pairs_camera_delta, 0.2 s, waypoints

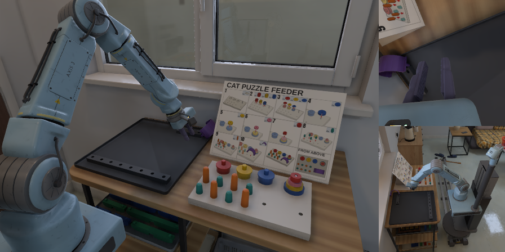R -9 41 924, 41 81 43, -56 59 -58, 25. Base. Camera 532, -3 -90 -44

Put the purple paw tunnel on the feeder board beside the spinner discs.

position x=+11 y=-15 z=+47 rotation rx=-12.1 ry=-6.8 rz=-5.2 | base forward=+0 left=+0 turn_left=+0.0
